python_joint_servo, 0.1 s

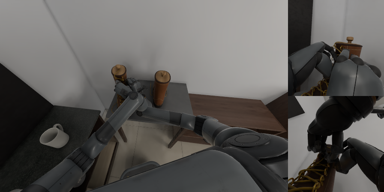R joints 27 32 -57 88 67 59 -23, 640 -39 197, 87 50 6, 2 -16 99, 0, tips 18 39 108, 24 50 109, 6 45 65, -13 42 58. L joints 29 5 -45 97 119 91 -67, 626 -3 184, 87 3 -49, -27 -79 -55, 0, tips 17 -36 108, 25 -54 108, 6 -44 72, -13 -41 64. Torso joints 633. Base. Camera 124 -21 629, 62 -17 -76, -27 -96 0
right.servo_j([0.466, 0.557, -0.993, 1.542, 1.162, 1.022, -0.404])
right.gripper.move(0.000)
right.move_thumb(0.018, 0.039, 0.108)
right.move_index(0.024, 0.050, 0.109)
right.move_middle(0.006, 0.045, 0.065)
right.move_ring(-0.013, 0.042, 0.058)
left.servo_j([0.506, 0.091, -0.792, 1.687, 2.084, 1.580, -1.169])
left.gripper.move(0.000)
left.move_thumb(0.017, -0.036, 0.108)
left.move_index(0.025, -0.054, 0.108)
left.move_middle(0.006, -0.044, 0.072)
left.move_ring(-0.013, -0.041, 0.064)
torso.move(0.633)
base.move(0.000, 0.000, 0.000)

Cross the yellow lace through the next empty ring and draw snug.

right.servo_j([0.468, 0.556, -0.994, 1.540, 1.162, 1.021, -0.403])
right.move_thumb(0.018, 0.044, 0.106)
right.move_index(0.024, 0.046, 0.106)
right.move_middle(0.006, 0.044, 0.066)
right.move_ring(-0.013, 0.042, 0.059)
left.servo_j([0.505, 0.094, -0.788, 1.688, 2.087, 1.577, -1.170])
left.gripper.move(0.001)
left.move_thumb(0.017, -0.034, 0.108)
left.move_index(0.026, -0.061, 0.110)
left.move_middle(0.006, -0.044, 0.075)
left.move_ring(-0.013, -0.040, 0.067)
base.move(0.000, 0.000, -0.001)
